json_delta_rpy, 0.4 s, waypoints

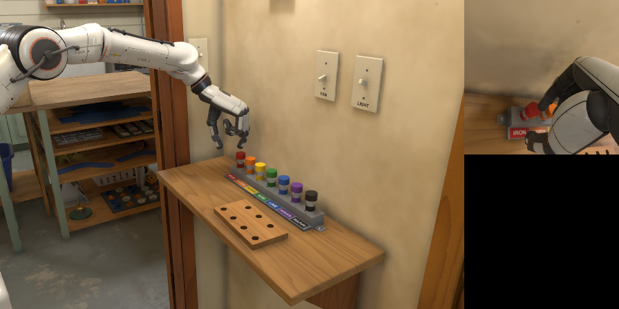R 855 101 118, -1 -1 -100, 80 -59 0, 24, tips 21 35 176, 21 99 178, 9 62 105, -14 57 94, -31 56 84. Camera 161 -786 528, 58 73 -37, 78 -62 -1

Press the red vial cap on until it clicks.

{"arm": {"position": {"x": 0.0, "y": 0.1, "z": -2.9}, "rotation": {"roll": 0.3, "pitch": 0.0, "yaw": 0.0}, "thumb": {"thumb_x": 0.2, "thumb_y": 0.2, "thumb_z": 0.0}, "index": {"index_x": -0.3, "index_y": -0.5, "index_z": -0.1}, "middle": {"middle_x": -0.1, "middle_y": 0.2, "middle_z": 0.3}, "ring": {"ring_x": 0.0, "ring_y": 0.1, "ring_z": -0.5}, "little": {"little_x": 1.0, "little_y": -1.0, "little_z": 0.5}}}
